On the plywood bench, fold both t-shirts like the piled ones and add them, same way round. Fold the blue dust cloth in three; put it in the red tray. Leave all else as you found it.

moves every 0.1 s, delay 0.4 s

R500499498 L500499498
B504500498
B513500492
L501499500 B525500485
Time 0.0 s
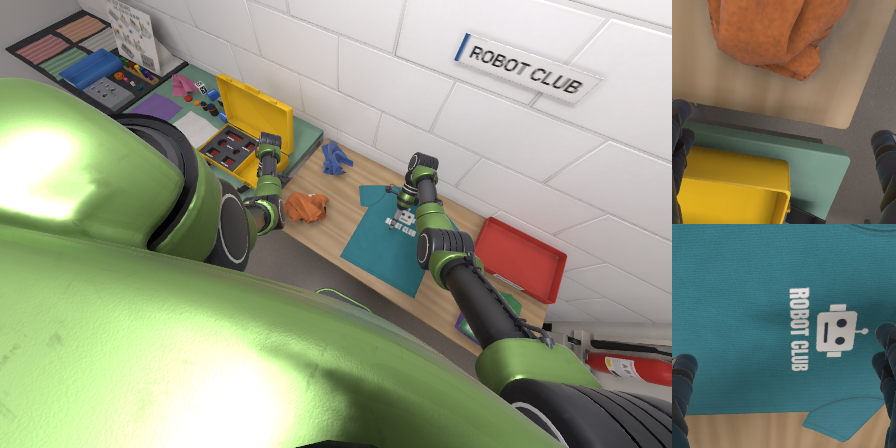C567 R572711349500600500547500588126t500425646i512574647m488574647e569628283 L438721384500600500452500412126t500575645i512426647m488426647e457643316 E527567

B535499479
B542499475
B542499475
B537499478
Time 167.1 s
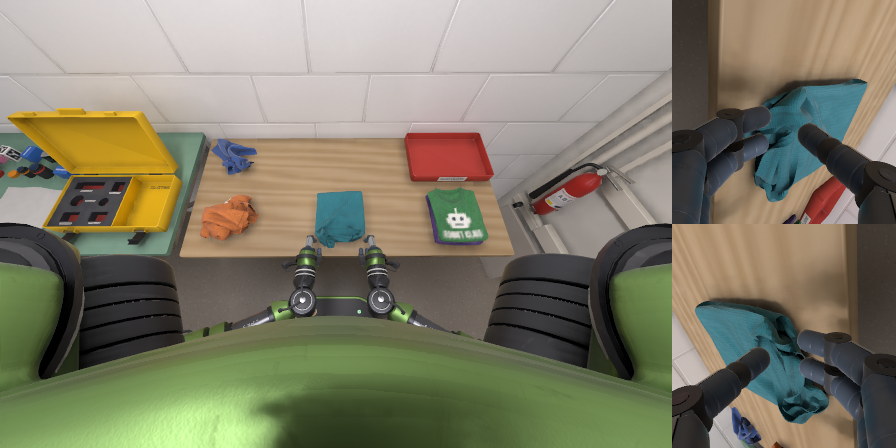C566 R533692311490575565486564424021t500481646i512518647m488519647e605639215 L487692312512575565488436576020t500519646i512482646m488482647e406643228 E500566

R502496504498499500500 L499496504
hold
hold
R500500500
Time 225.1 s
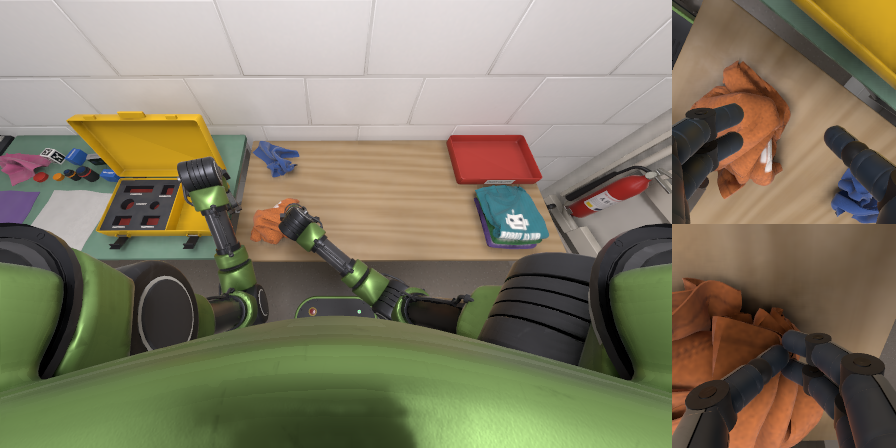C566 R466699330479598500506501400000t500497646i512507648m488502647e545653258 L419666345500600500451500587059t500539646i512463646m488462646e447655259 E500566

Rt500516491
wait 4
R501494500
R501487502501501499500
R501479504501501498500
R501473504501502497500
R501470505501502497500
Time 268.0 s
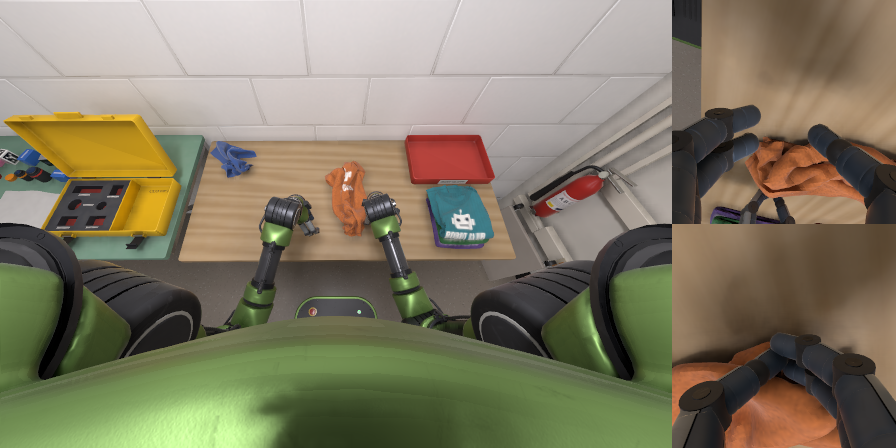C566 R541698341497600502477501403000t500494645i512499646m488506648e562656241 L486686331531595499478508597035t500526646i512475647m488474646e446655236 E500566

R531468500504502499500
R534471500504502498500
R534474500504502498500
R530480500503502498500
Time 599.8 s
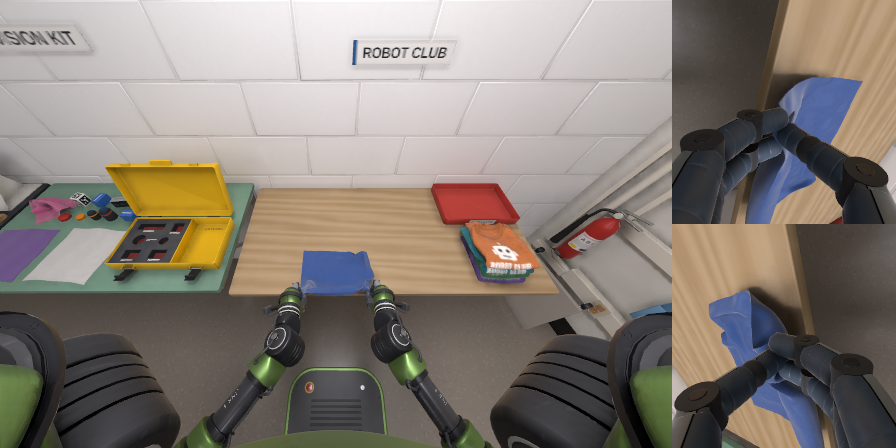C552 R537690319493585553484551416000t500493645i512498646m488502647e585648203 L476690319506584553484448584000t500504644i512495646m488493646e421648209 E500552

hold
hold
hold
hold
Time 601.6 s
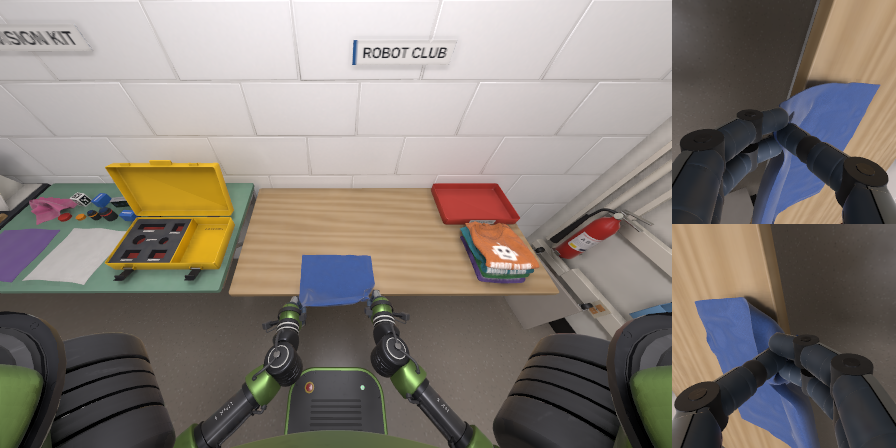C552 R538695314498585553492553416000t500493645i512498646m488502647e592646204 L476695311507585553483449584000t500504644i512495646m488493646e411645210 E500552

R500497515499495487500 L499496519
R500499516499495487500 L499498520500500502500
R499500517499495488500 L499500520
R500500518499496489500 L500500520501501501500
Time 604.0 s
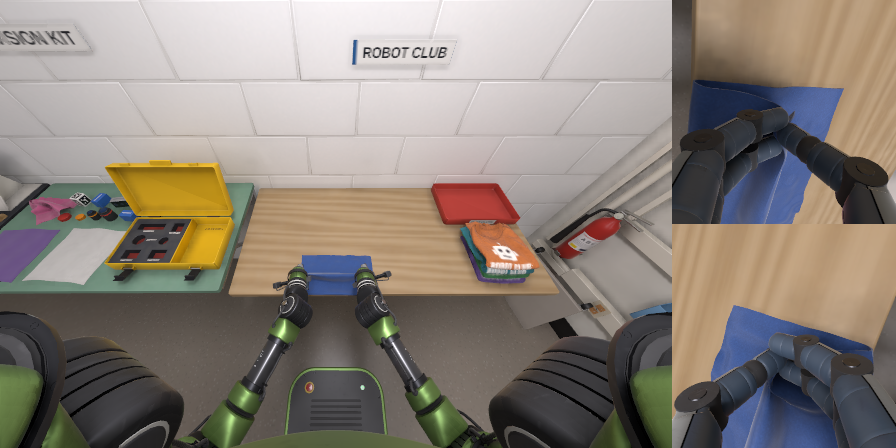C552 R539702342526581553538542417000t500493645i512498646m488502647e571657221 L476702343500585553488448584000t500504644i512495646m488492646e439657222 E500552

hold
hold
R500497498 L500497498
R500494496499500500500 L500495496
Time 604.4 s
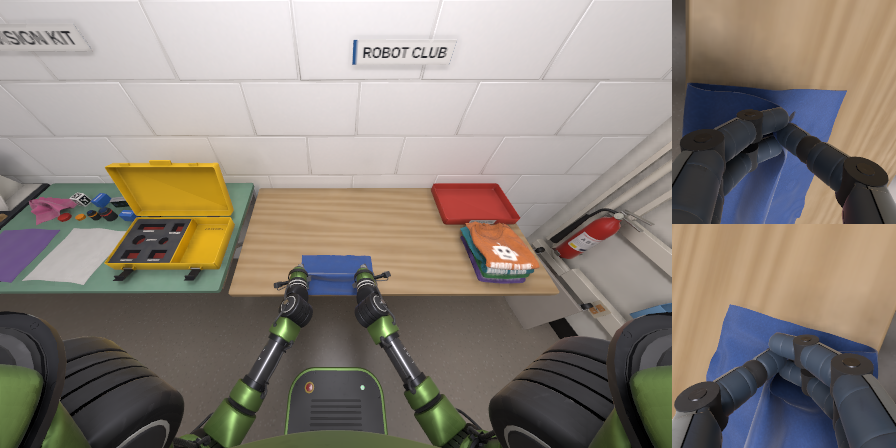C552 R539703343526581553538542417000t500493645i512498646m488502647e570657222 L476703344500585553488448584000t500504644i512495646m488492646e439657223 E500552

R500490493 L500491494500501501500
R500488490 L500489492
R501487489 L500487491
R501487488 L500488489
R500488487 L500488488
R500490486 L500489488
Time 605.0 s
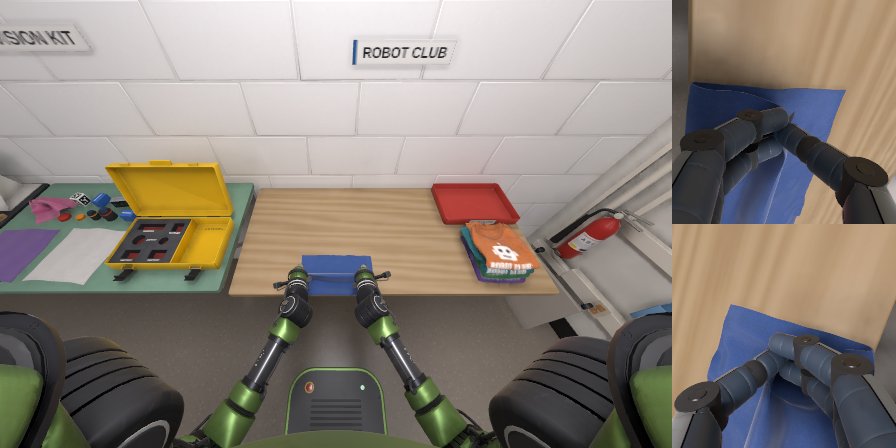C552 R539702342526581552537542417000t500493645i512498646m488502647e571657221 L476702343500585553488448584000t500504644i512495646m488492646e439657222 E500552

R501491485 L500491487
R501493485 L500494486501500500500
R501495483 L500496484
R501497483 L500497483
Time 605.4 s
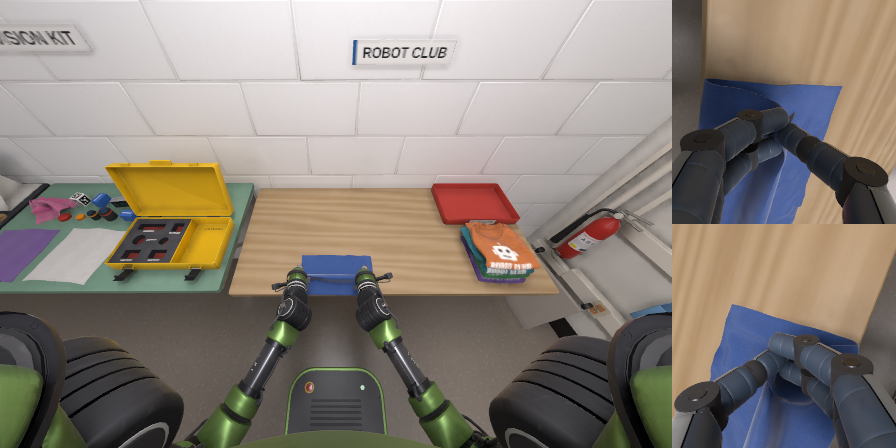C552 R539697338526581552538542417000t500493645i512498646m488502647e574656218 L476698339500585553489448584000t500504644i512495646m488492646e436656219 E500552

R500498483 L500498483
R501499483 L500499483
R500499483 L500499483
R500499483 L501500483
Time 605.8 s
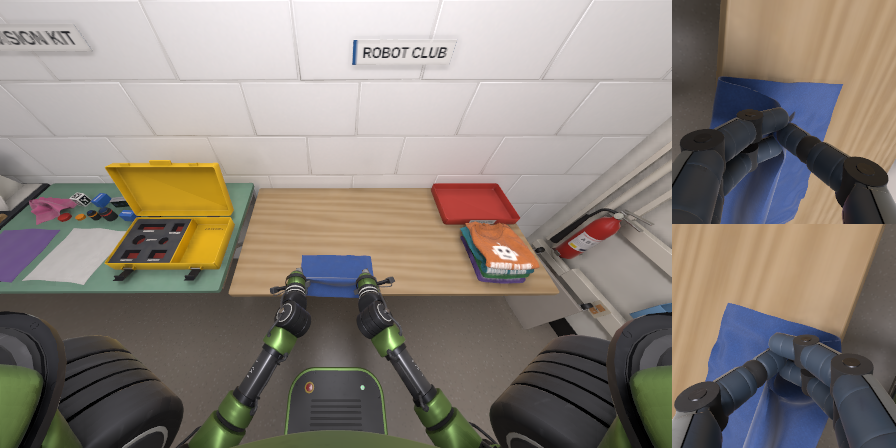C552 R539695333526581552538542417000t500493645i512498646m488502647e577655215 L476696335500585553489447584000t500504644i512495646m488492646e433654216 E500552

R500502485 L501502485
R500506487 L500506487
R501511491 L500510491
R500514495 L500514495
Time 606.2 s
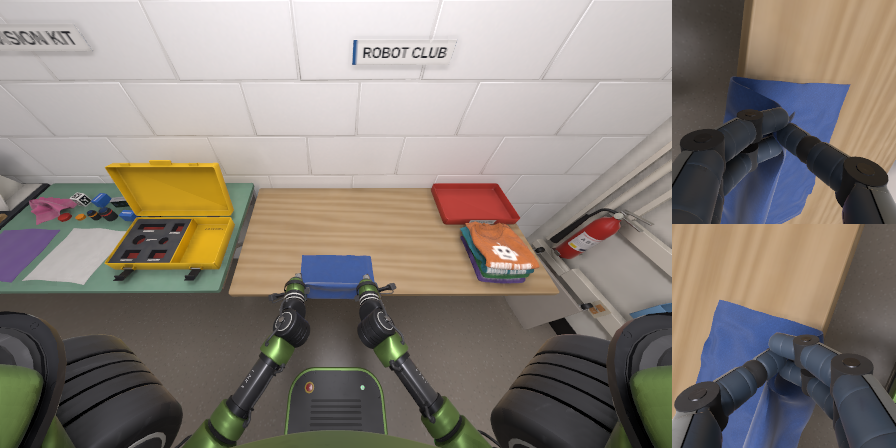C552 R539695328526581552538542417000t500493645i512498646m488502647e580653213 L475695330500584553489447584000t500504644i512495646m488492646e430653214 E500552

R500516498 L500516498
R500516500 L500516500
R500515504 L500515504
R500512508 L500513508
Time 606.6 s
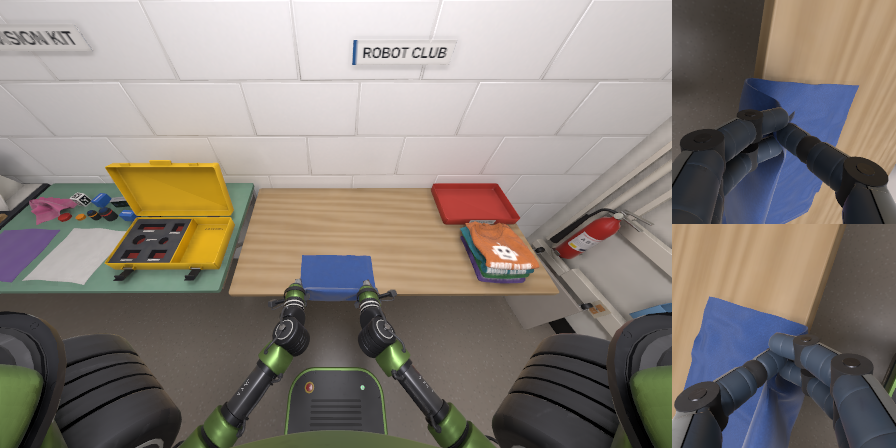C552 R539697323526581552538542417000t500493645i512498646m488502647e584652211 L475697326500584554489447584000t500504644i512495646m488492646e426651212 E500552

R500510512 L500510512
R500508514 L499508514
R500507515 L499507515
R500506515 L499505515
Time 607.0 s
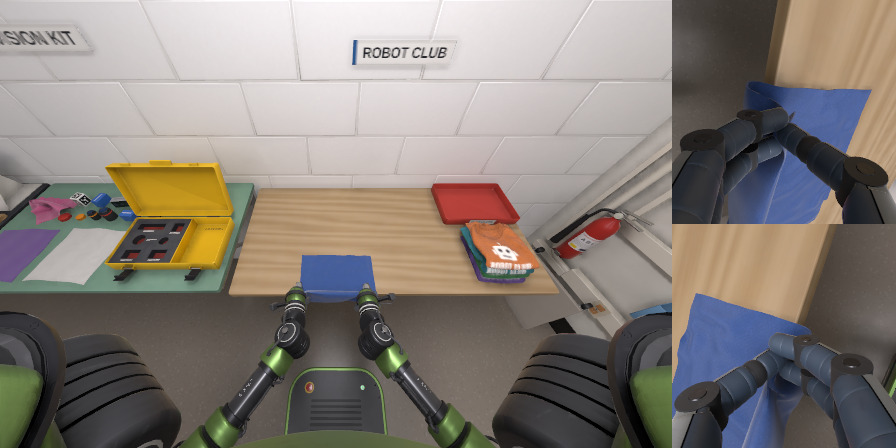C552 R539702324526581552538542417000t500493645i512498646m488502647e583652212 L476703326500585553489447584000t500504644i512495646m488492646e427652213 E500552

R500505515 L500504516
R500503515 L500502516
R499502514 L500502513
R499501510 L500501510
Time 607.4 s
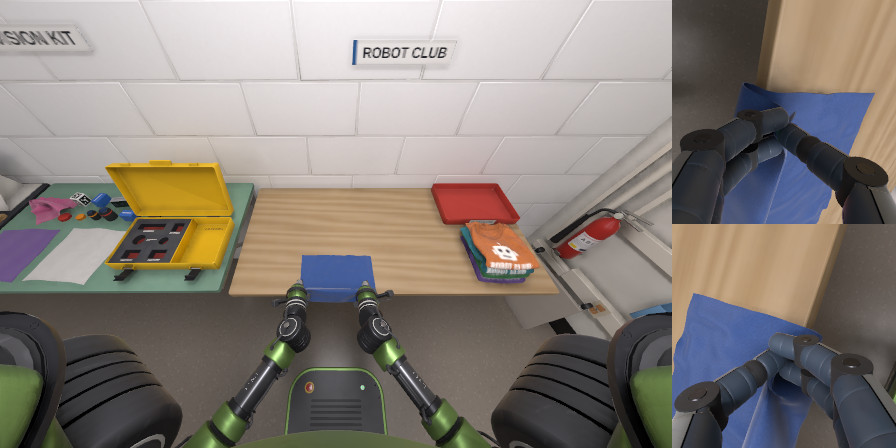C552 R539705328526581552537541417000t500493645i512498646m488502647e580654214 L475705330500585553489447584000t500504644i512495646m488492646e430653215 E500552

R500500506
hold
hold
hold
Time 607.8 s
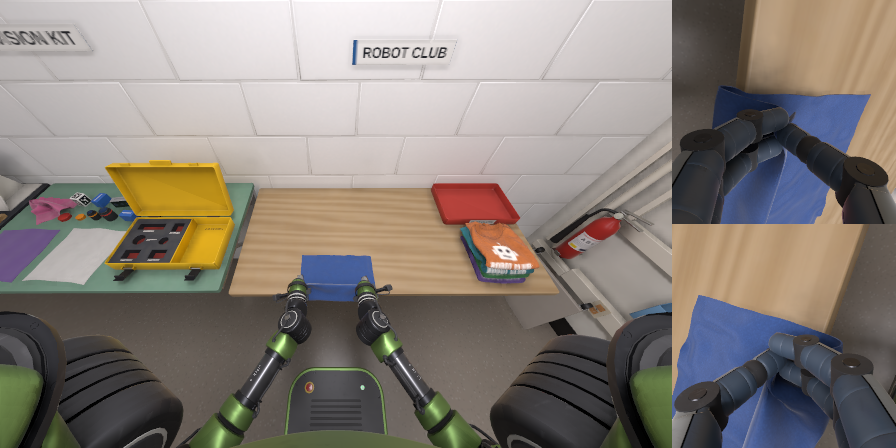C552 R539706333526581552538541417000t500493645i512498646m488502647e576655216 L476706335500585553489447584000t500504644i512495646m488492646e434655217 E500552

R500499501 L500499502499500500500
R500499504499500500500 L500498504498500500500
R500498507498501501500 L500498507496500500500
R500498509498501502500 L500498508495500500500
R500500509497501503500 L500500509494500500500
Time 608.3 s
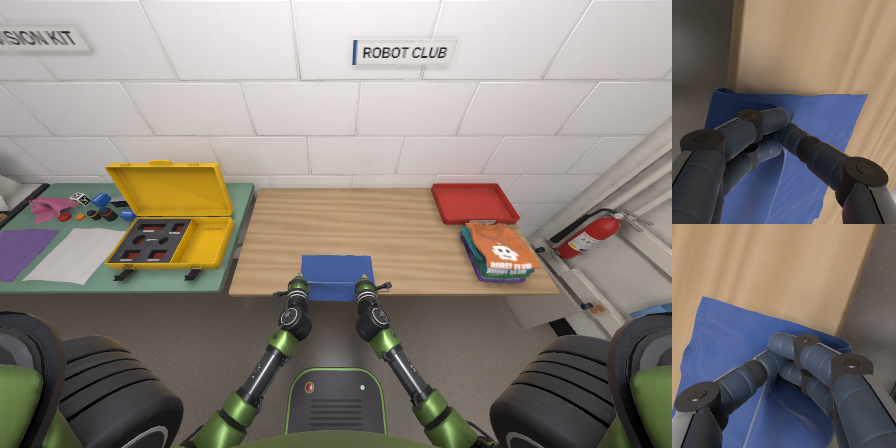C552 R539707334526581552538541417000t500493645i512498646m488502647e575656217 L476707336500585553489447584000t500504644i512495646m488492646e435655218 E500552

R500502509496501503500 L500501509493500500500
R501505506496502502500 L500504507493500500500
R501506504496502502500 L500507504493500500500
R501506502 L500507502495500500500
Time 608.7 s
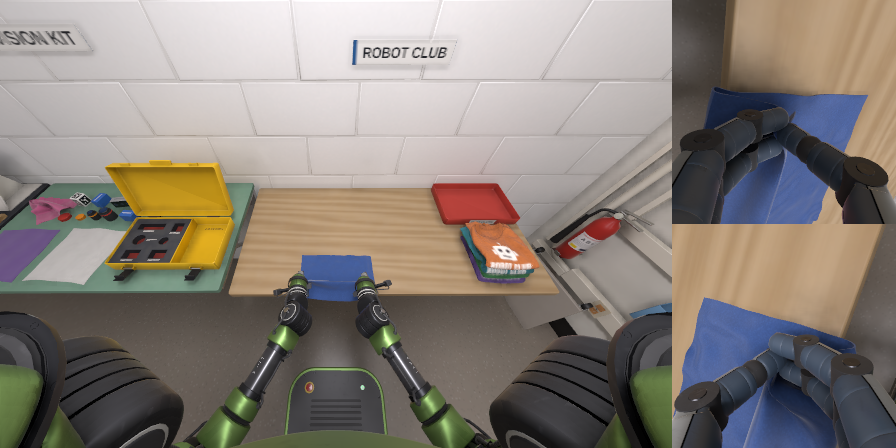C552 R539706336525583551536540416000t500493645i512498646m488502647e573656219 L476706339500587550489451586000t500504644i512495646m488492646e438656221 E500552

R501505501498501501500 L500506500497500500500
L500503500
hold
hold
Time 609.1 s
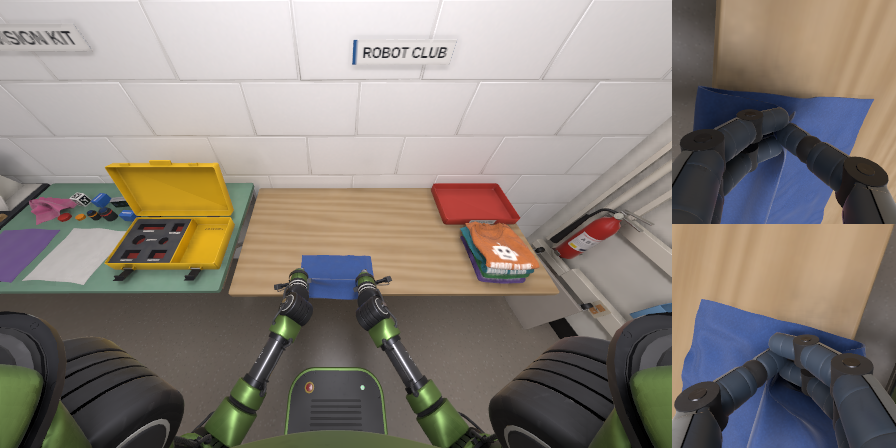C552 R539708339524585546534538414000t500493645i512498646m488502647e571657221 L476708341500590543489458590000t500504644i512495646m488492646e440657224 E500552

R500500499
hold
hold
Rt500513493i500493495m500488493 Lt500488494i500509496m500509496
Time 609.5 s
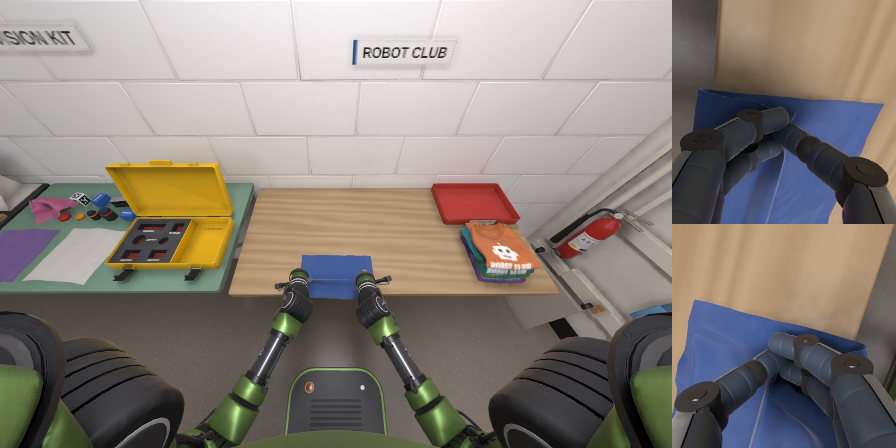C552 R540709339523586545533537413000t500493645i512498646m488502647e570657221 L476709341500591541489459591000t500504644i512495646m488492646e441658225 E500552

Rt500501497i500505499m500501497 Lt500501498i500499498m500500498
Rt500488500i500520501m500515499 Lt500515501i500487501m500489501
Rt500483502i500518501m500517500 Lt500520502i500483501m500485501
Rt500483503i500519502m500519501 Lt500519502i500484501m500486501
Rt500491501i500511501m500511501 Lt500510500i500491500
Rt500497500m500509501 Lt500503500m500497500
Rm500508501
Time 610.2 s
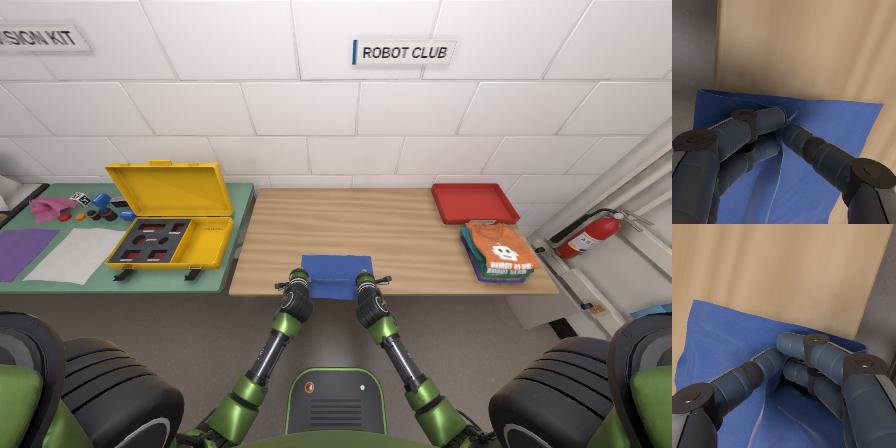C552 R540709339523586545533537413011t500484644i512512646m488512646e570657221 L476709341500591541489459591013t500515645i512485646m488484646e441658225 E500552

Rm500508501 Li500497501
R500500500 L500500500
R499500501m500508502 L500499501i500497501
R499500502 L499499502
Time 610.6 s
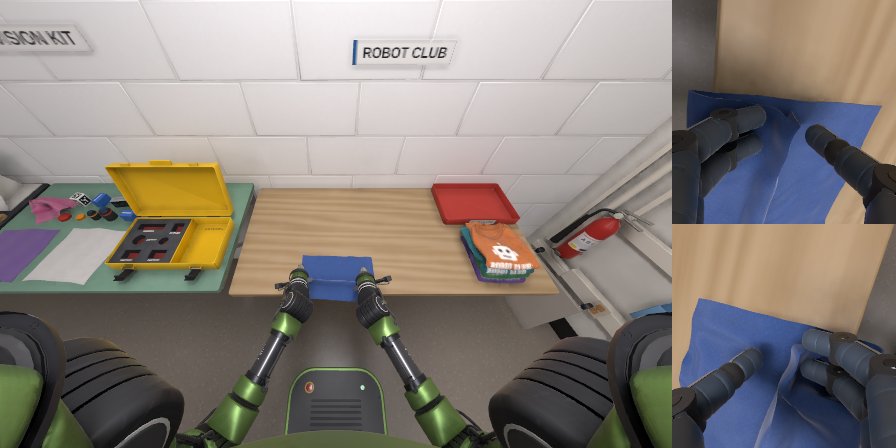C552 R540709339523586545533537413028t500476646i512522647m488520646e570657222 L476709341500591541489459591030t500525646i512478646m488477646e441658225 E500552

R499500502 L499498503i500497501
R499500503 L499498504i500497501
R499499503 L500498504
R499499504m500505502 L500498504
R499499504500500500500 L499498503
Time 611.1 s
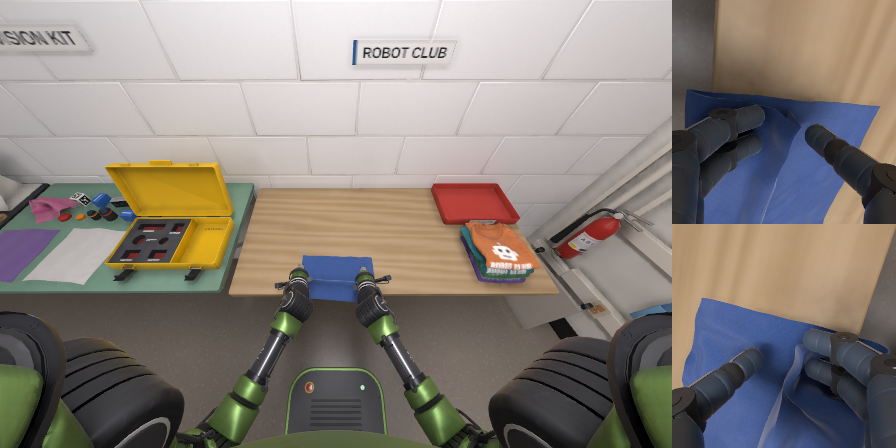C552 R539709340523586545533537413030t500476646i512523647m488523646e570657222 L475709342500591541489459591030t500524646i512477646m488477646e441658225 E500552

R498499504m500502502 L499498503i500501500
R499500503m500501501 L499498503
R499500503 Li500502500
Rm500499500 L500499502
